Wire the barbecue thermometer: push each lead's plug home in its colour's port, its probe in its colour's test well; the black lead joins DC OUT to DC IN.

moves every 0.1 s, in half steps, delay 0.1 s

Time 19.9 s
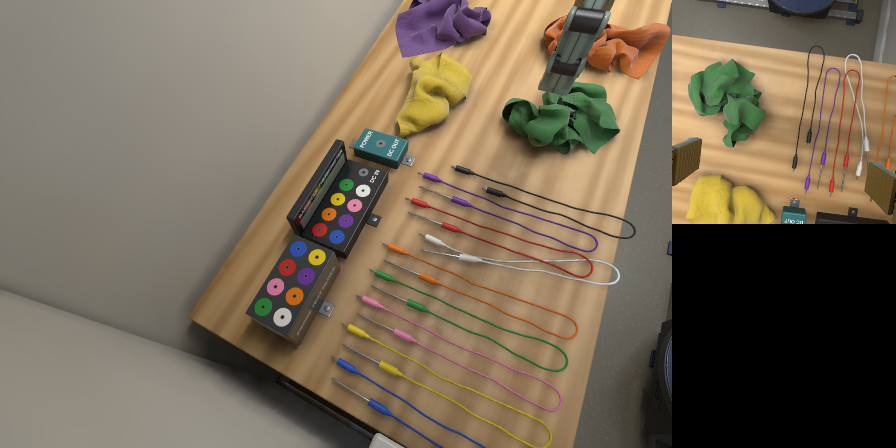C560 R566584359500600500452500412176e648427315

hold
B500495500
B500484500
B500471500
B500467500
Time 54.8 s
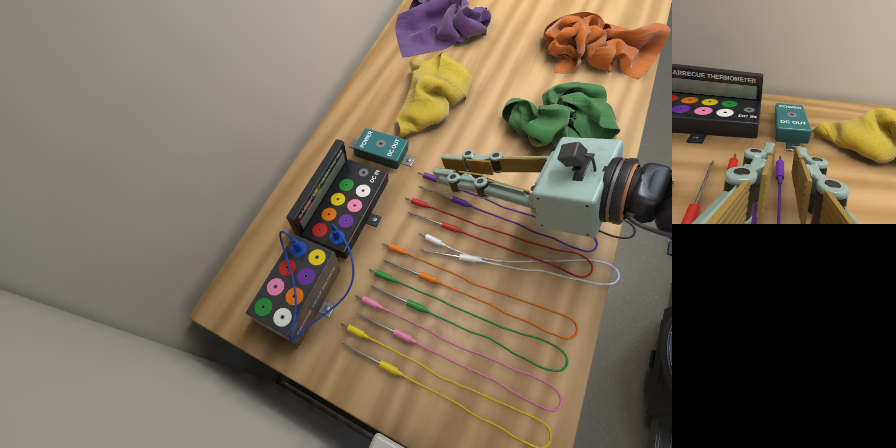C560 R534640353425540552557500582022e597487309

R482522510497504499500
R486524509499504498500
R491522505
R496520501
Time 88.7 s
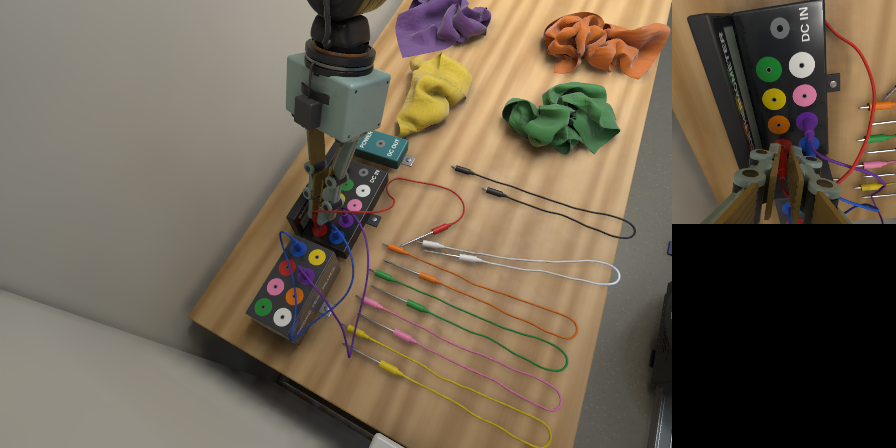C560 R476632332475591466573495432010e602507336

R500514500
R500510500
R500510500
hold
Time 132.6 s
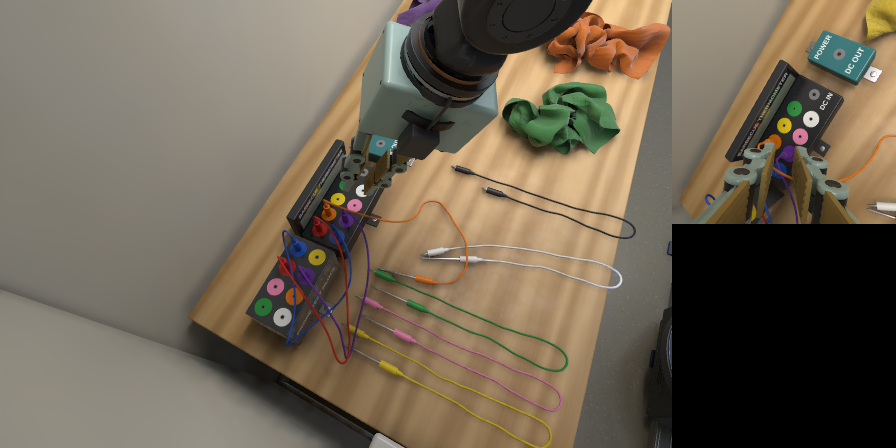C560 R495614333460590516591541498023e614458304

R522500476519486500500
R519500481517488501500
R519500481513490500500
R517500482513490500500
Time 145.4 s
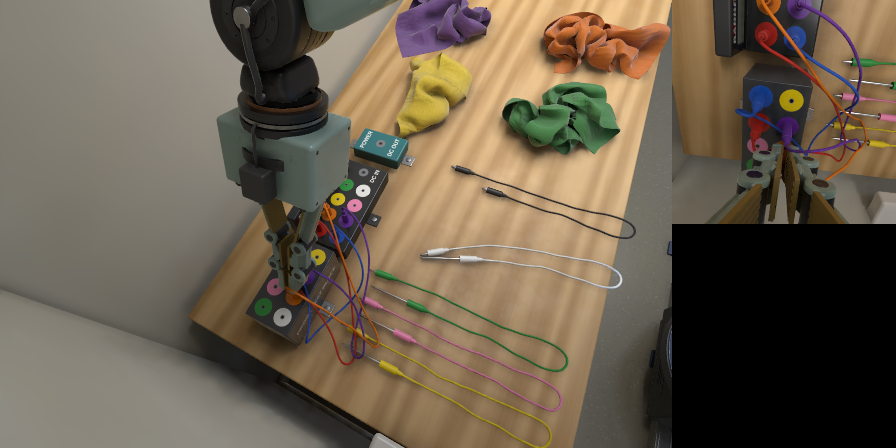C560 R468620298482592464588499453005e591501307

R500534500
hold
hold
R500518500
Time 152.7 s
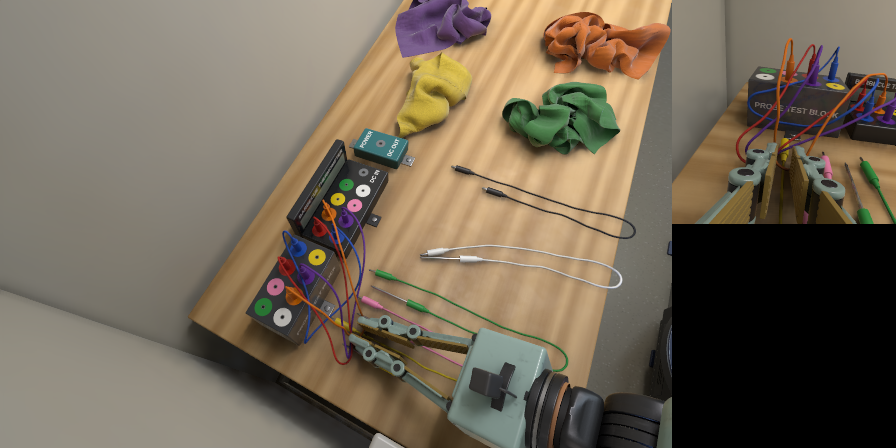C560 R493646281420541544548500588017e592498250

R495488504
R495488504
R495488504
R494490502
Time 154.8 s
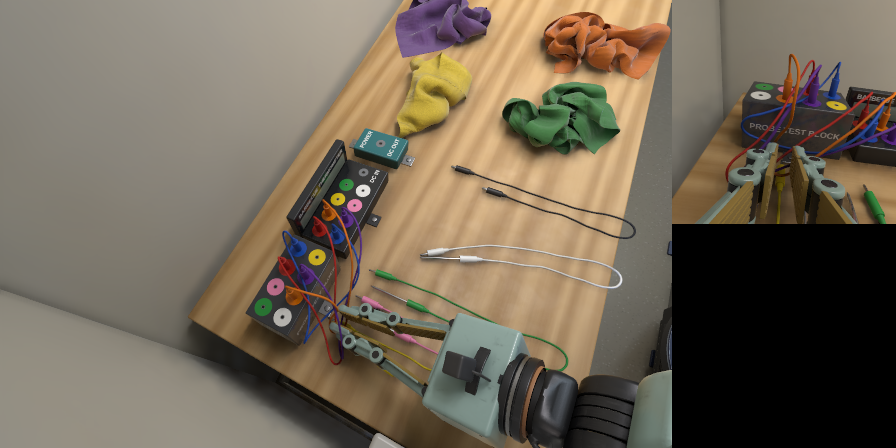C560 R486642285420541544548500588017e592495254

R501506497
R503512497500498500500
R503516497
R502516499
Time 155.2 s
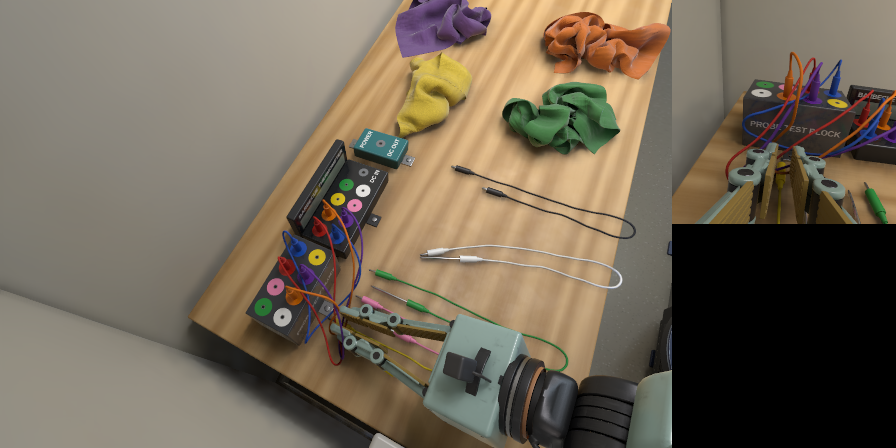C560 R487643284420541543547500588017e592496254

R498516501
R499516503
R499510503
hold
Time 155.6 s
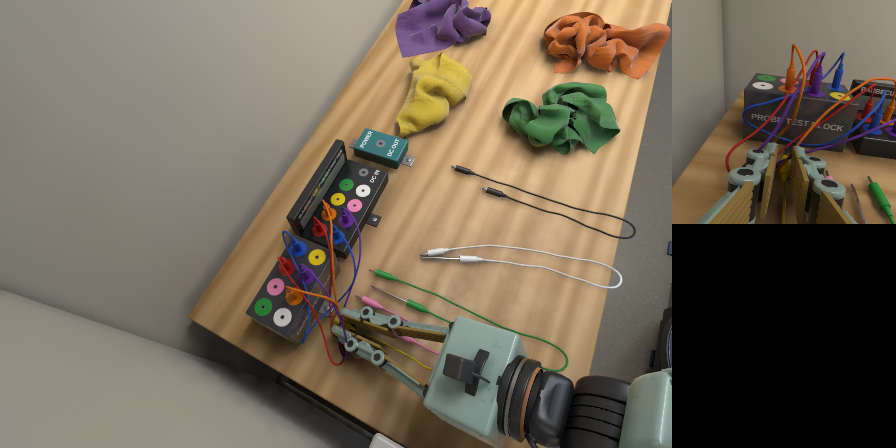C560 R487646284419541543547500588017e591499254

R500504500
hold
R500504500500500500483
hold
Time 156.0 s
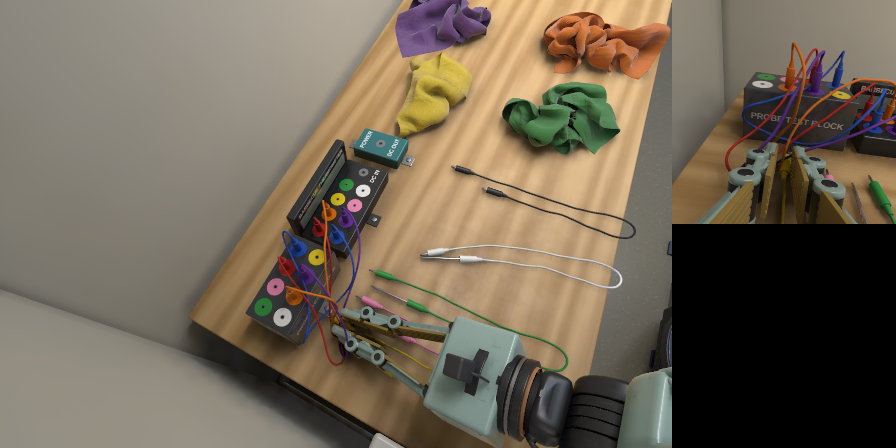C560 R486646284419541543547500588017e591499254

hold
R498502501
hold
hold
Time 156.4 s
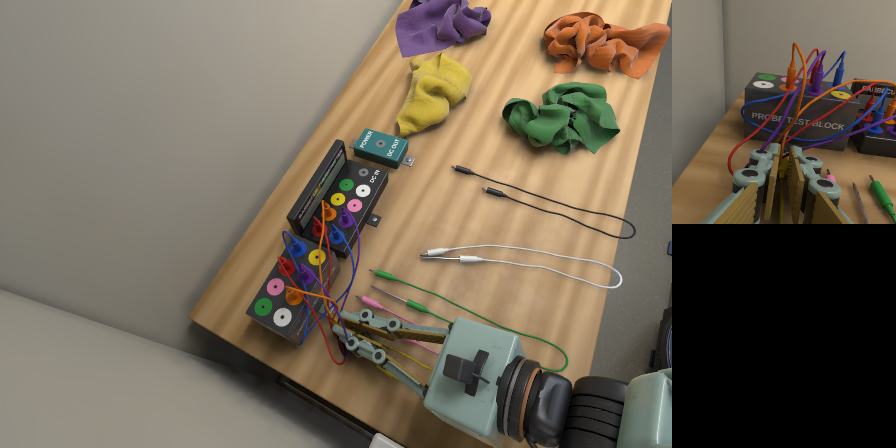C560 R486646284419540543547501588012e591499254

hold
hold
hold
hold
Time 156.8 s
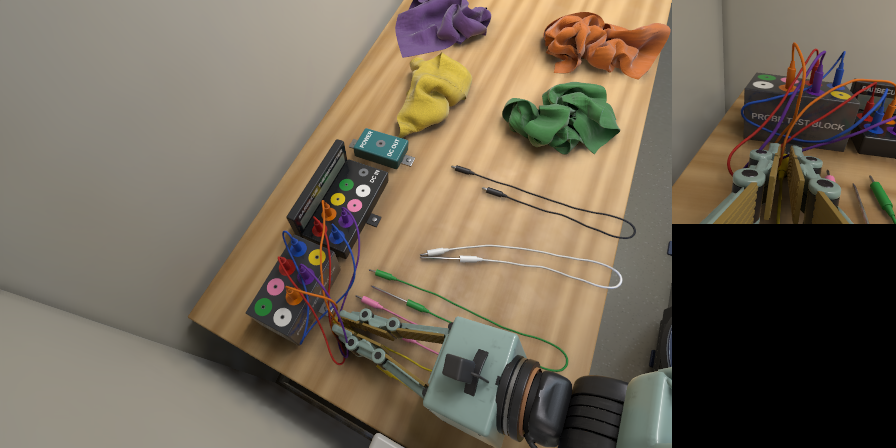C560 R486646284419540543547501588011e591499254

hold
hold
hold
hold
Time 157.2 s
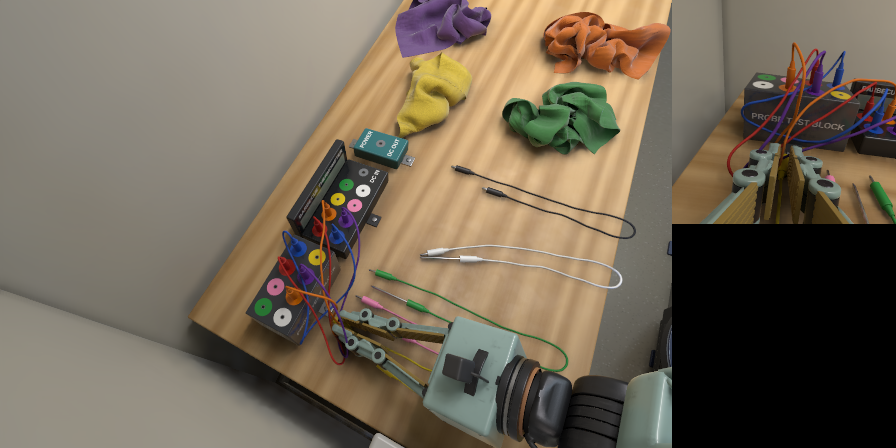C560 R486646284419540543547501588011e591499254

hold
R504500499
R508496498
R518492492
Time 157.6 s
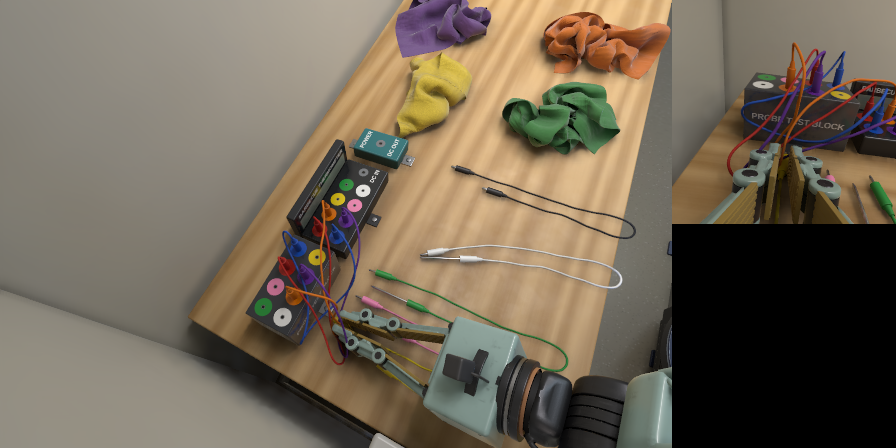C560 R486646284419540543547501588011e591499254

R527488485
R539484477
R550484472
R556486470
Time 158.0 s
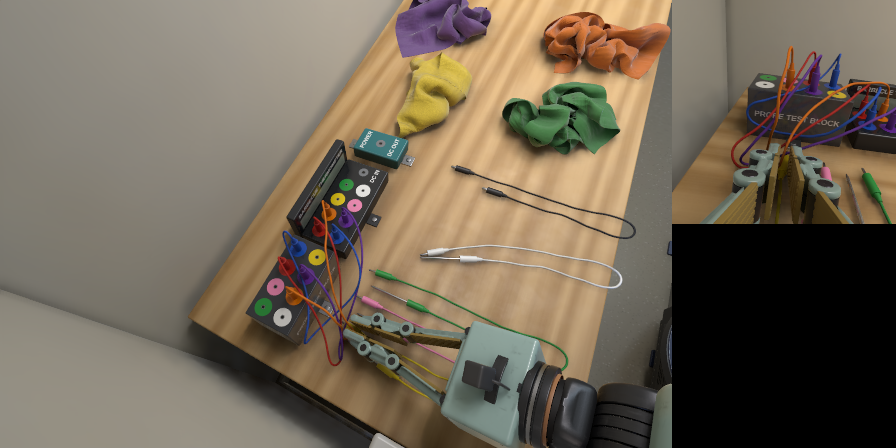C560 R492643281419541542547501588011e593495251

R552490471
R541494477
R530496482
R516502491
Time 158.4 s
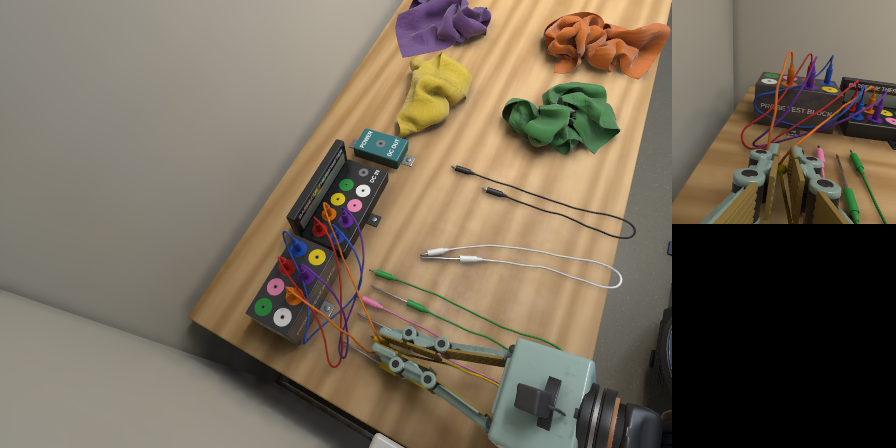C560 R503641275419540543547501588009e596491245

hold
hold
hold
R498504501
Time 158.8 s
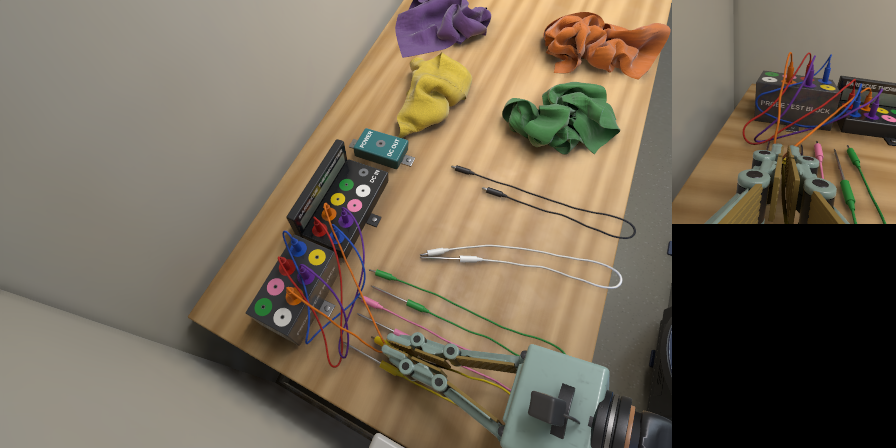C560 R505641274419540543547500588005e596491243

R498510501
R498516501
R499518503
R499518503
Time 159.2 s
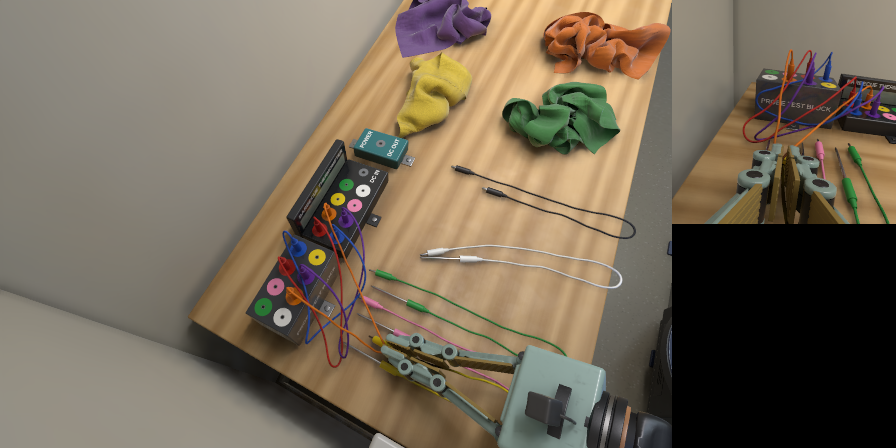C560 R505643274419540543547500588005e595493243

R499514503499500498510
R498508501499500498508
hold
R500500500
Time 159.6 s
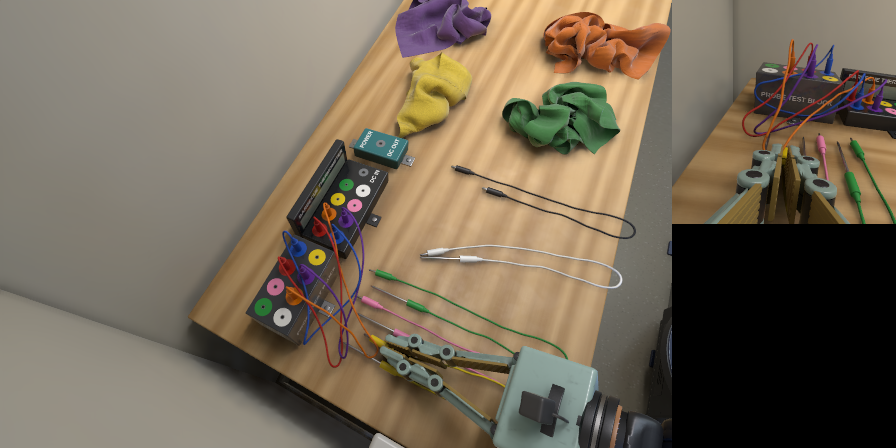C560 R504646275420541543547500588011e594495243

hold
hold
hold
hold
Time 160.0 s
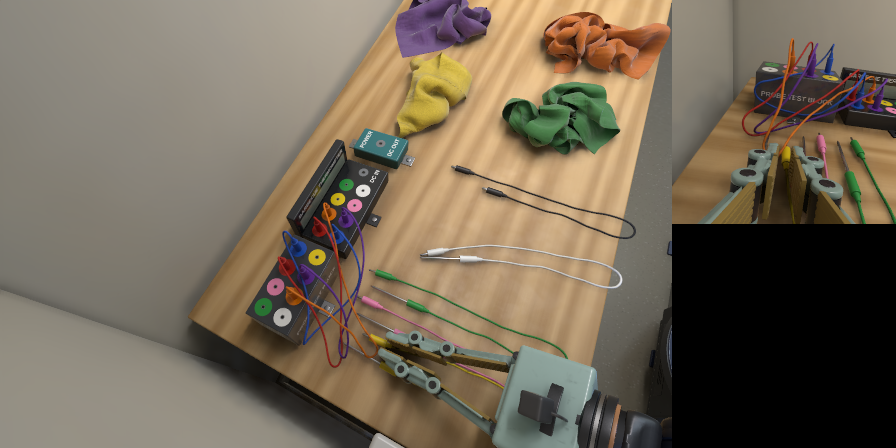C560 R504646275420541543547500588014e594495244

R501500504501498502503
R500500508501496502500
R495502510500496500500
R488500510500496500500
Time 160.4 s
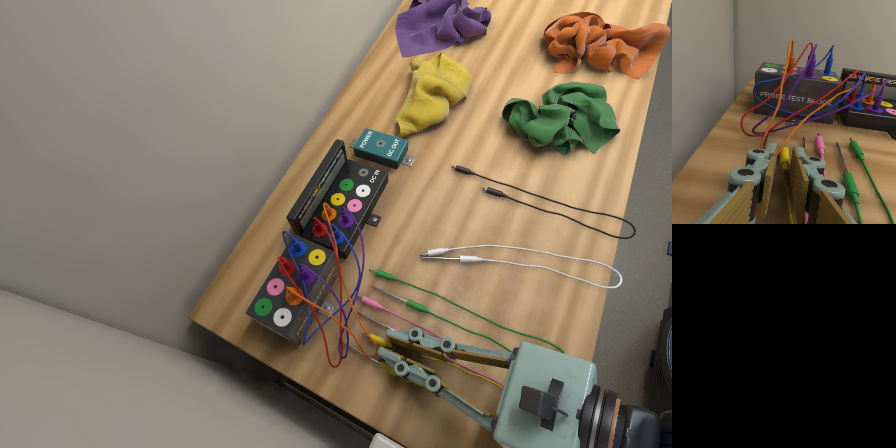C560 R504646276419540542546500589017e594495245

R486502509
R488504508
R493502504
R496500501
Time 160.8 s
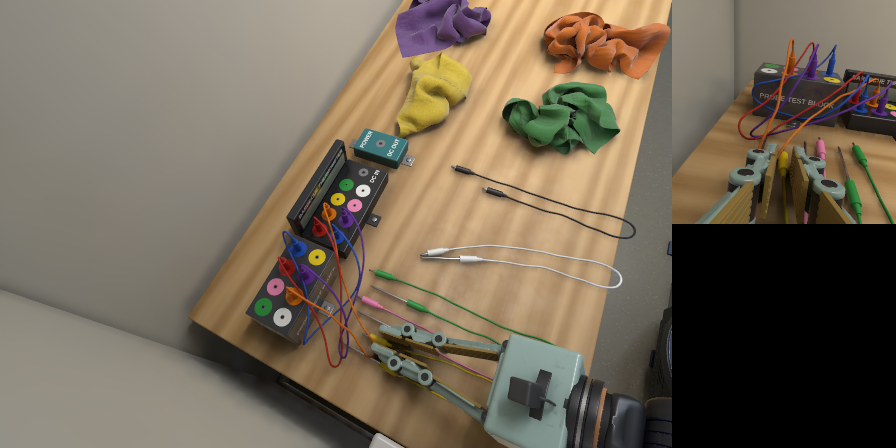C560 R502646278418540541545500589017e593496247

R500500500500500500483
R500500500
hold
hold
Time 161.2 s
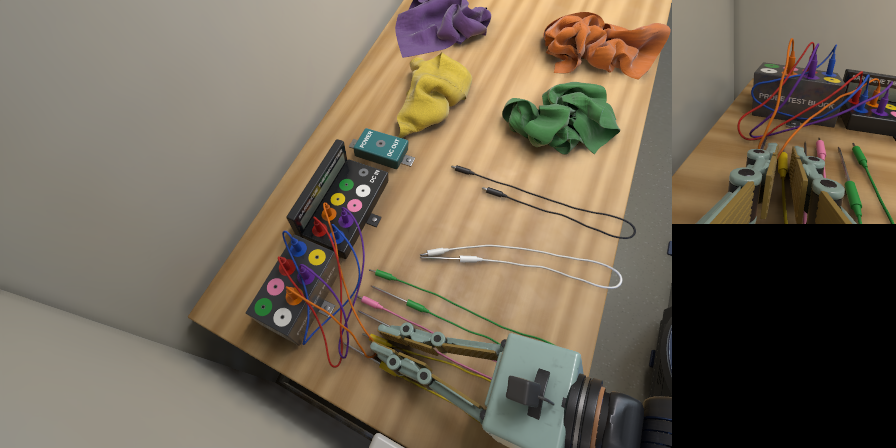C560 R501646278418540541545500589012e593496248

hold
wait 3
R503498497
R509494495
R515490493
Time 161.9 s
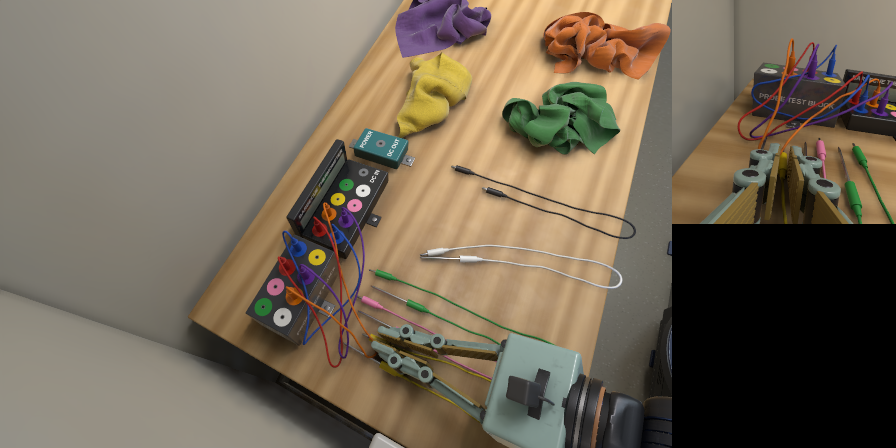C560 R502646277418541541545500589010e593496248

R518488492
R517488493
R513488494
hold
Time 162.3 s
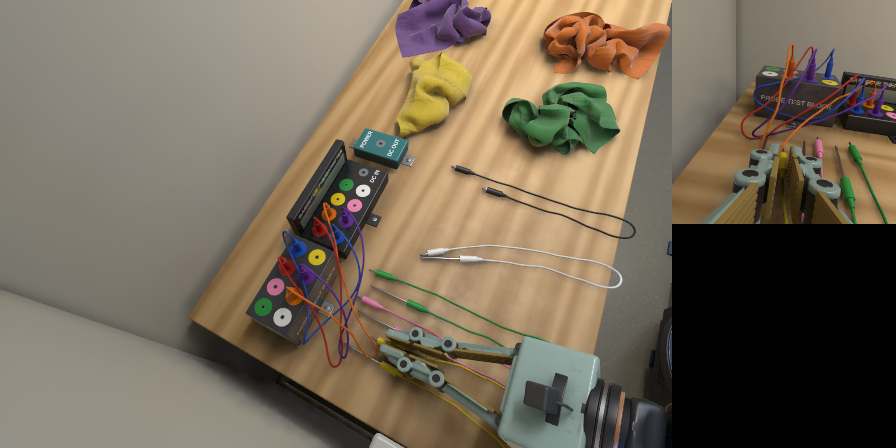C560 R505643276418540540544500590010e595493246

R501498497
R499500498
hold
hold
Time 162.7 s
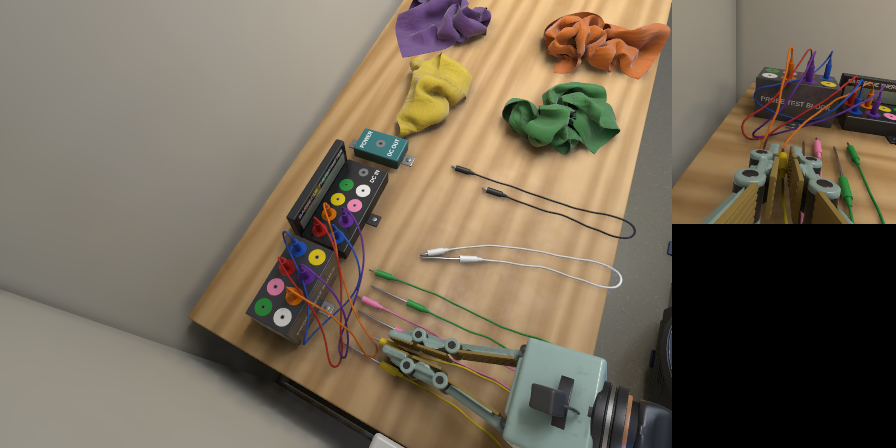C560 R506643275418541541545500589010e595492245

hold
R500488500
R500472500
R500442500493506498500
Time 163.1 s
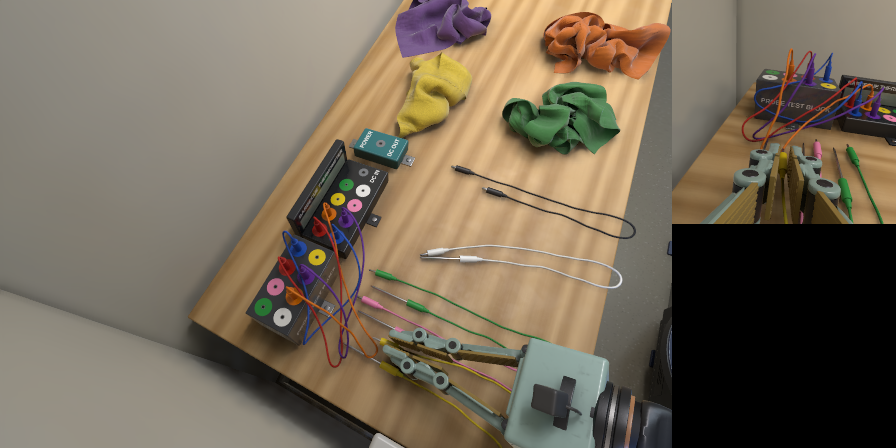C560 R506641275418540541545500589010e595492245

R496420501482514497500
R494418506467530494500
R490430514451542492500
R485444532445548490500
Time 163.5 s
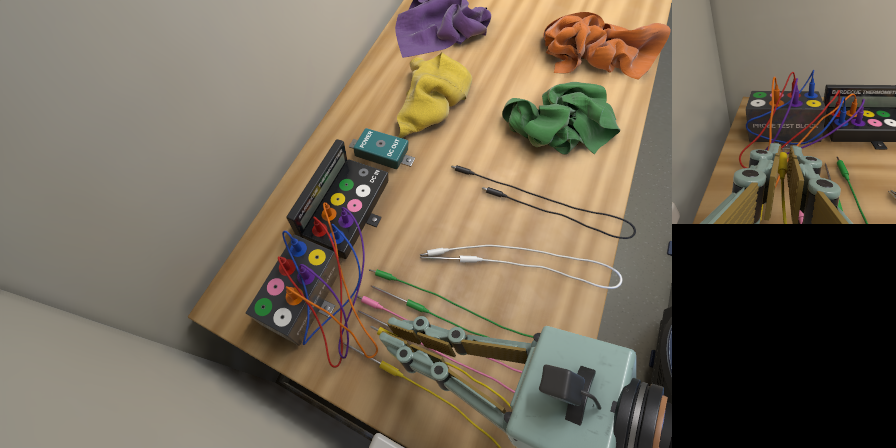C560 R505626276425549545557514581010e603475247

R480452550445546490500
R475462567447540491500
R476468570454536493500
R477476568461530495500
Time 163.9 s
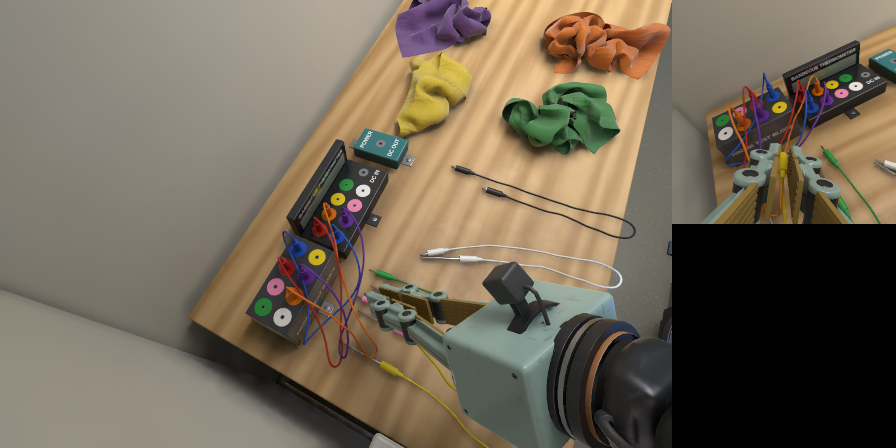C560 R501617287444570544581535548010e611459257

R480484563467526496500
R484488557472524498500
R485490553474522498500
R486492548474520498500
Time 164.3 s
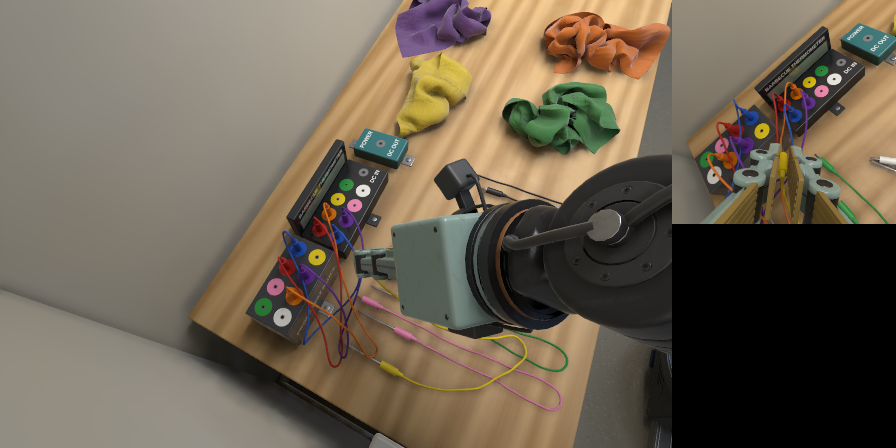C560 R497613300454581536589541522010e613456271

R487494546476520497500
R489494545477520499500
R487496546477518499500
R486498548476520497500
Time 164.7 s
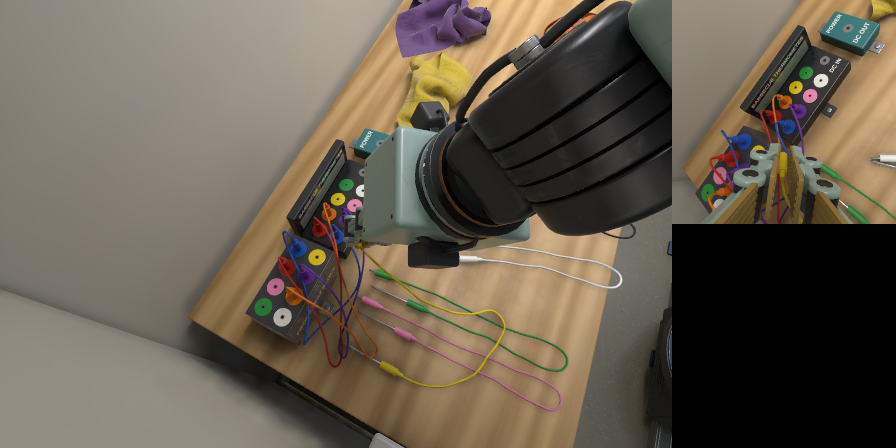C560 R494612310460588528591541501010e612456282

R486500550474520498500
R488500554472524498500
R486500561468526497500
R484500570463528497500
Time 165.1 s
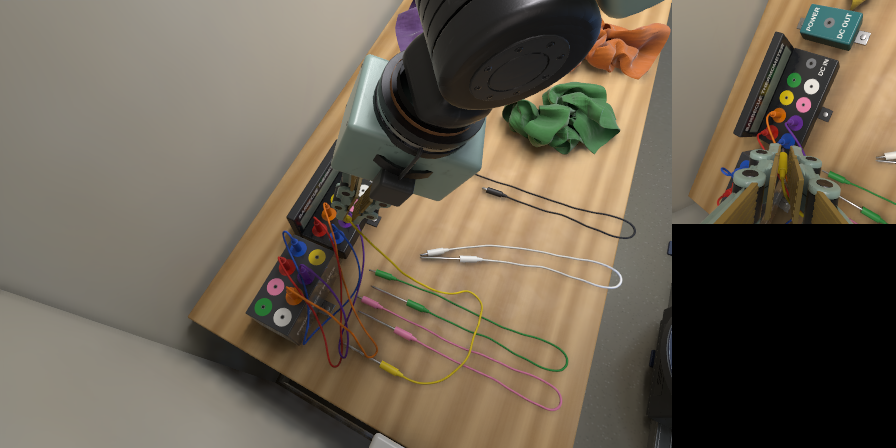C560 R491612321467593517591537478010e611459293

R481500579459532496500
R479502586453538496500
R479502588446542496500
R483512574444544496500
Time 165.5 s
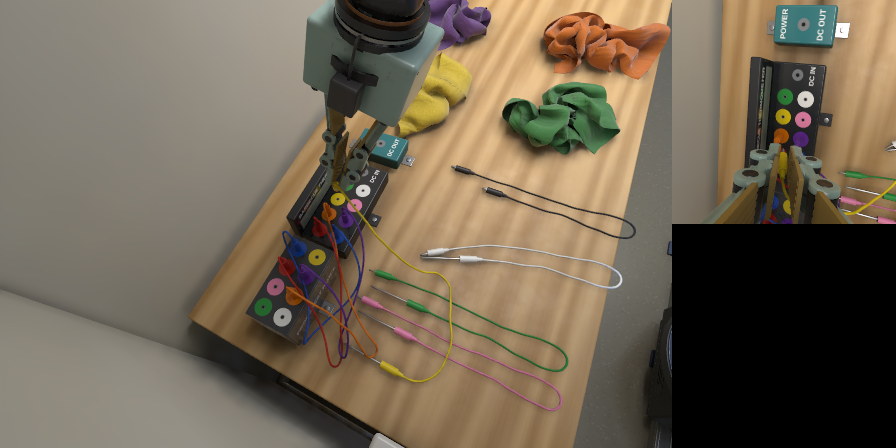C560 R487611338473596496582521447010e608468312

R490526554445546498500
R494556529458534500500
R500584513478516503500
R500586500494506502500
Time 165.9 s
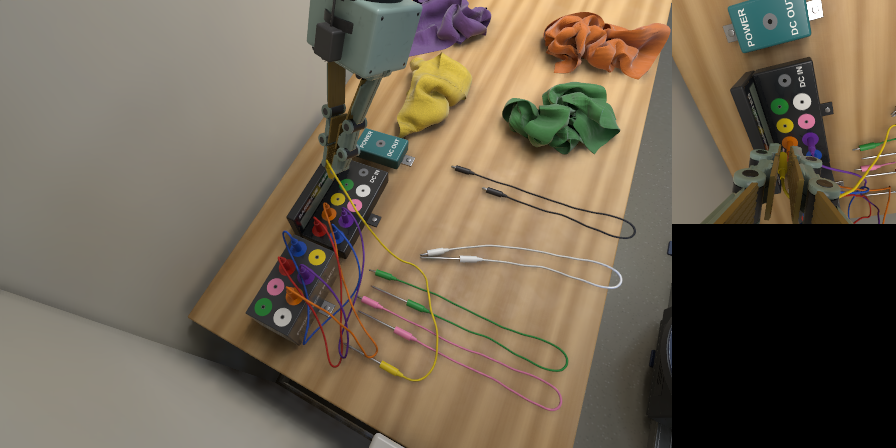C560 R484619348471591472565497424010e606484332

R502560499
R504526499
R502508499502500499500
hold
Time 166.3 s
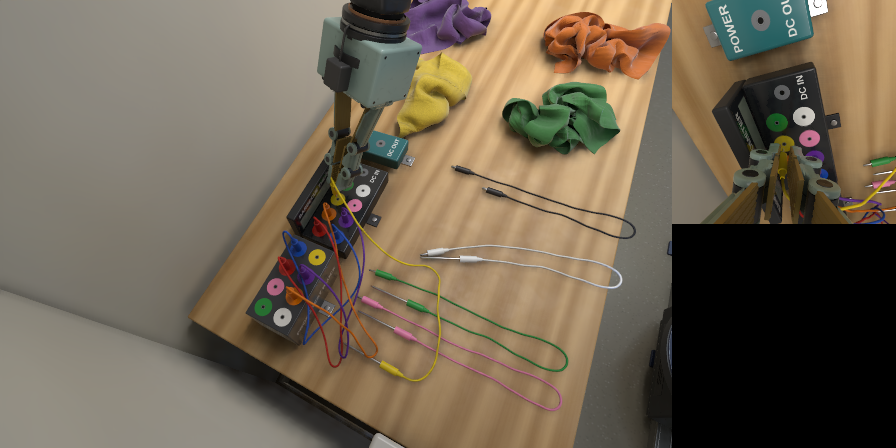C560 R484630348470591471563497423010e603491334

hold
R500502500
R502506499
R502512499
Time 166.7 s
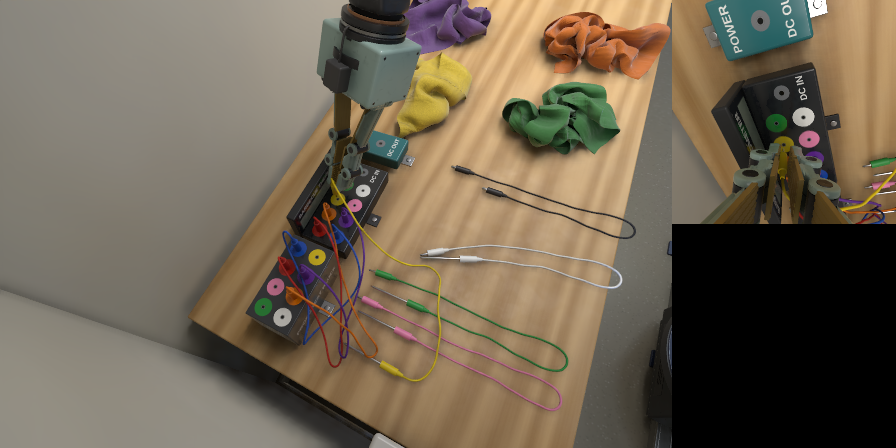C560 R485630348470591472564497423010e603491334

R500516500
R500518500
R500516500
R502512499
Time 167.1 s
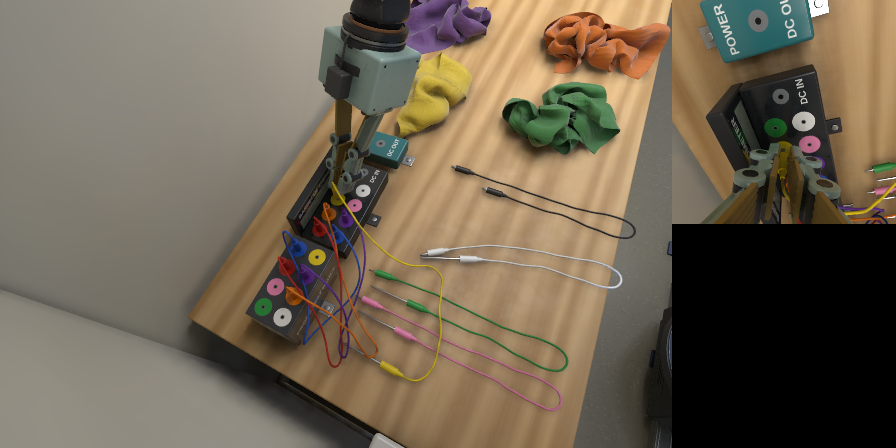C560 R485633348470591471564497423010e602493334

hold
hold
hold
R500512500
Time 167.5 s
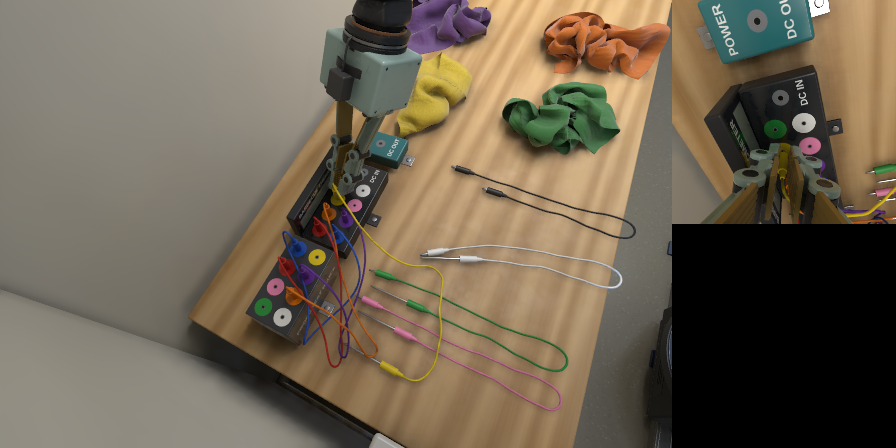C560 R485633348470591471563497423010e602493335

R500520500
R500526500
R502530499
R502532499
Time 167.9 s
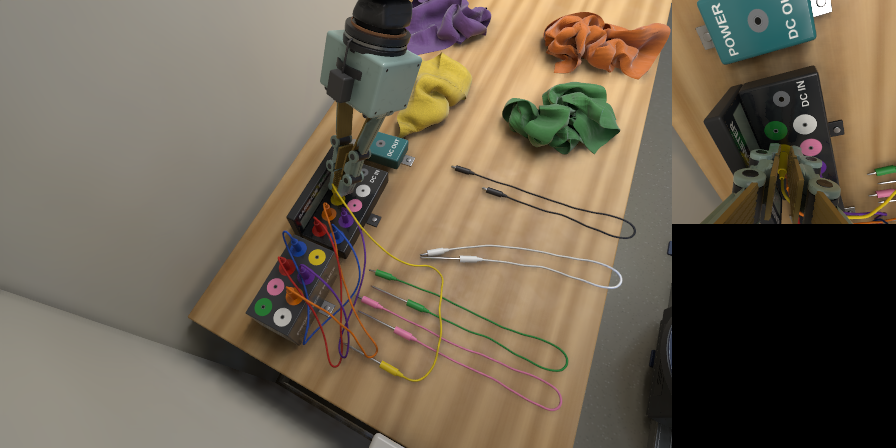C560 R484635348469591471564497423010e602494335

R501530497
hold
R501526497
hold
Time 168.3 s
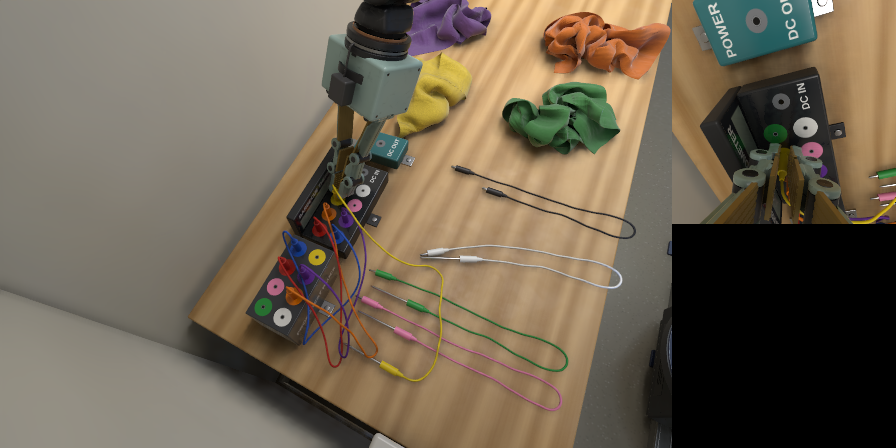C560 R485636348469590471564497423010e602495335

hold
hold
hold
R502512499
R502504499501500496510
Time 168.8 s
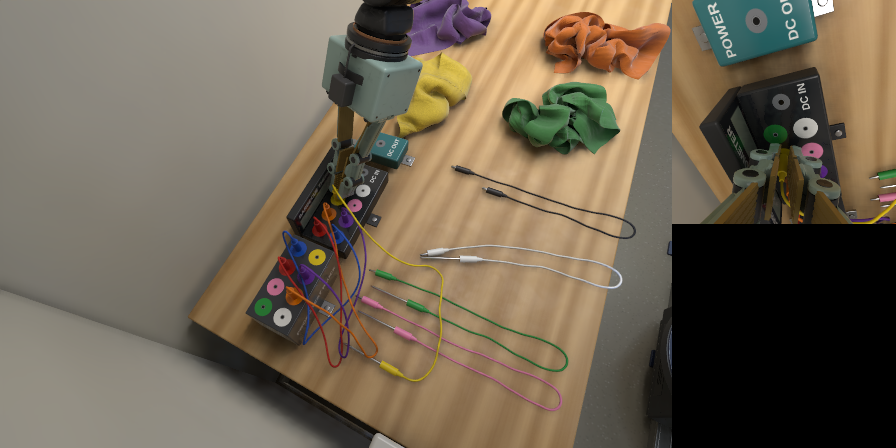C560 R485636348469590471564497423010e602495335

R500502500501500496506
R500502500501500497500
hold
R502498499
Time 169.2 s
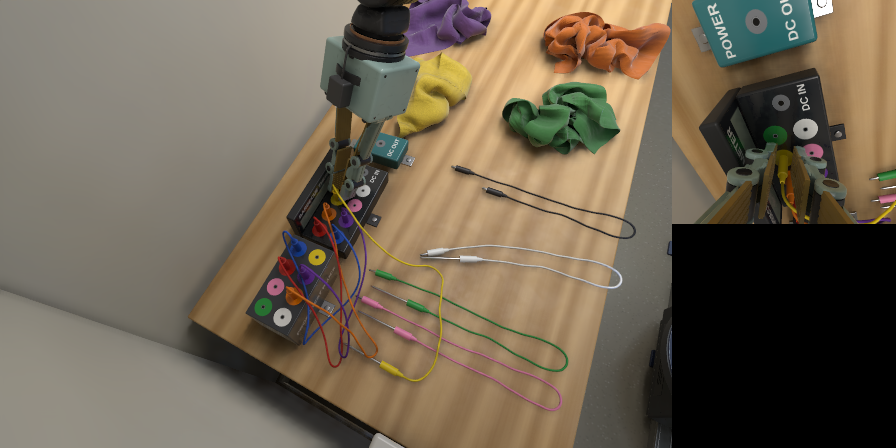C560 R485637348470591471564496423017e601495335

hold
hold
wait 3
R503488503
R506472506
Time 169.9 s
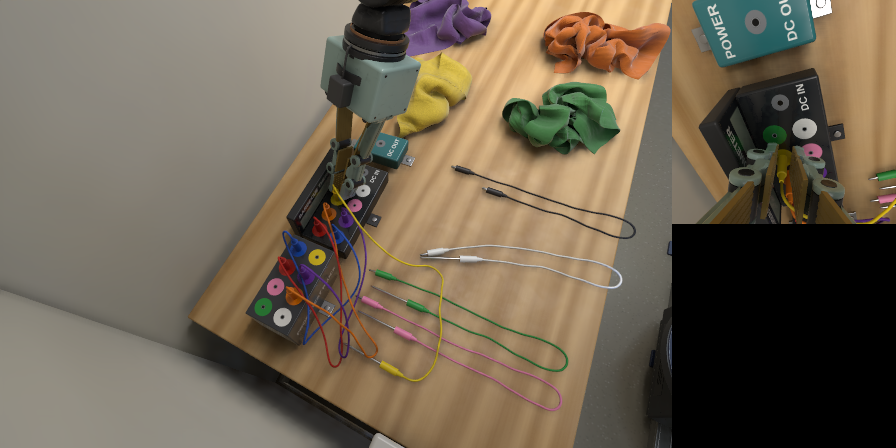C560 R485636348470591472563497423017e602495335

R513438515
R519414519504496501500
R518410517521480502500
R511428507540464502504
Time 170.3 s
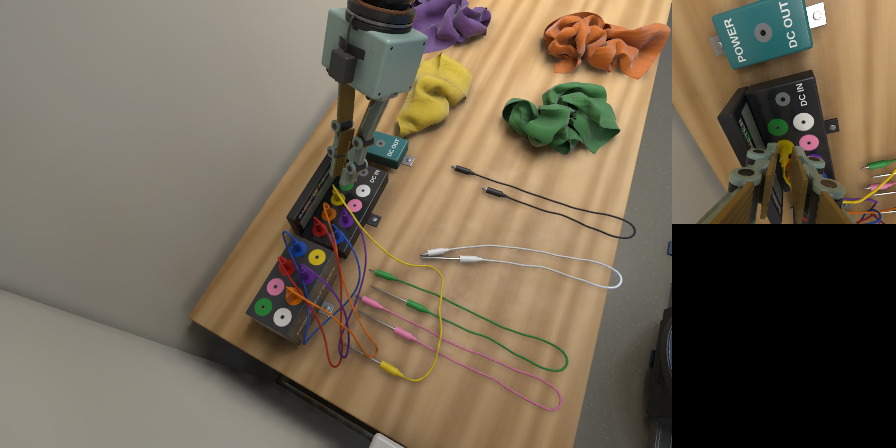C560 R487625351470591472564498423016e606486335

R505458484553456502500
R507474462558454505500
R511486436556458505500
R516492416551462503500
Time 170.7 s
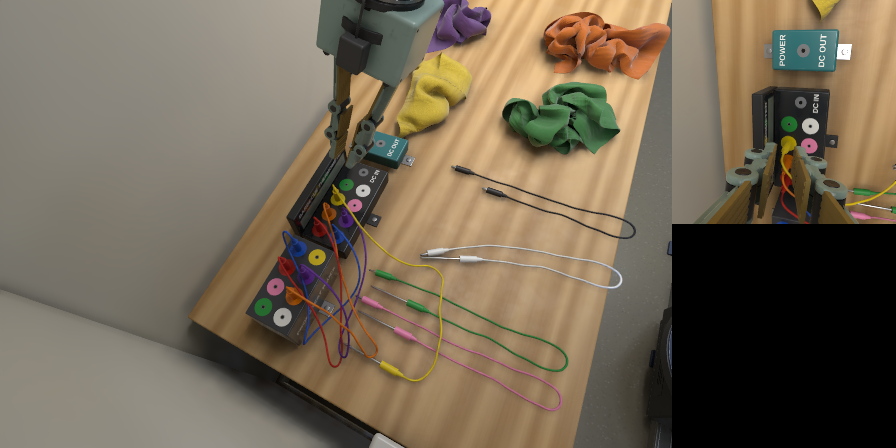C560 R489614349470595495583523449020e610471322

R518496411542468501500
R517496415536472501500
R518500423532476501500
R516498430528478502500
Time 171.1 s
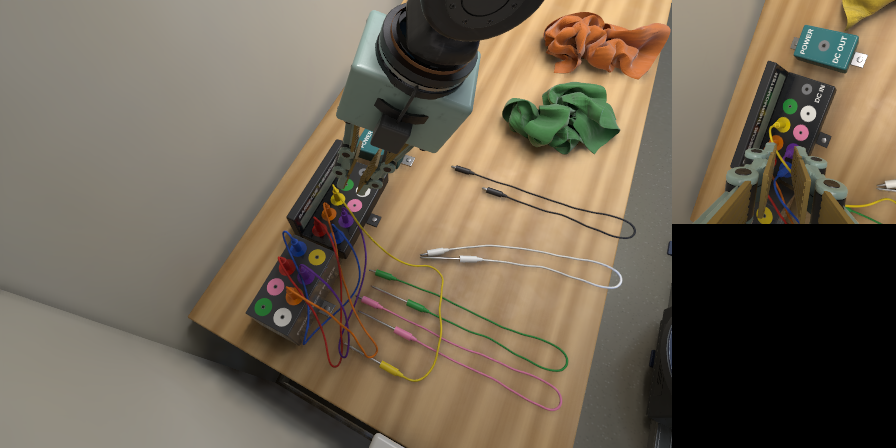C560 R493613332465592516591537480020e612459302

R514498437525480500500
R513500441523482501500
R514498443521484502500
R516498443521482502500
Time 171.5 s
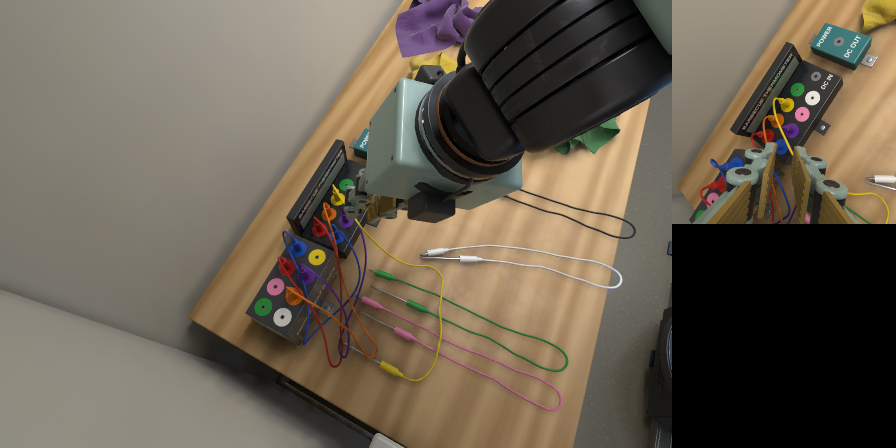C560 R496612318460587527591541502020e614455288

R515500441523482501500
R514500439525480500500
R515500434526478502500
R520498424528476504500
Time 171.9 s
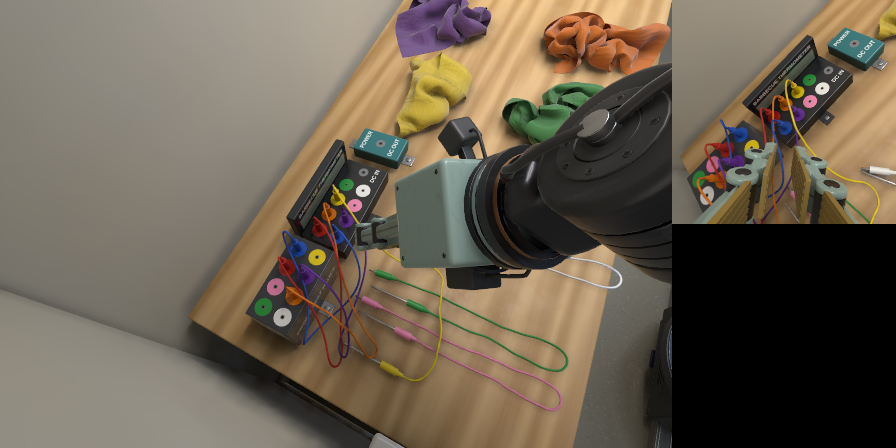C560 R499612305454581535589541521020e615453276

R522500416532474503500
R523502400539470505500
R527508391545464505500
R528522389550460505500
